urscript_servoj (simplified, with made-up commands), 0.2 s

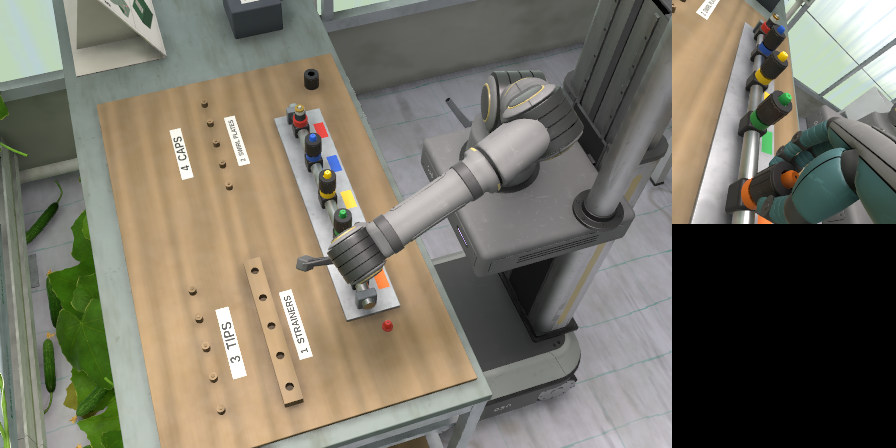R joints 106 -46 123 86 13 95 135, 394 164 92, 1 0 -100, -51 -86 0, 22, tips 11 21 104, 20 56 105, 5 55 105. Torso joints 511. Base. Camera 626 767 1135, -17 -54 -82, -95 30 0
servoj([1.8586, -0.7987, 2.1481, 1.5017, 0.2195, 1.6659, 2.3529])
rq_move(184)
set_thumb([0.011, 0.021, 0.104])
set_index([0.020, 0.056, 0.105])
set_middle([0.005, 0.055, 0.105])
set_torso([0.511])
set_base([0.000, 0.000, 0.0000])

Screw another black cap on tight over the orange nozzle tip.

servoj([1.9383, -0.8393, 2.1517, 1.4267, 0.3255, 1.7795, 2.4979])
rq_move(230)
set_thumb([0.015, 0.037, 0.100])
set_index([0.019, 0.050, 0.104])
set_middle([0.005, 0.050, 0.103])
set_base([0.000, 0.000, -0.0001])
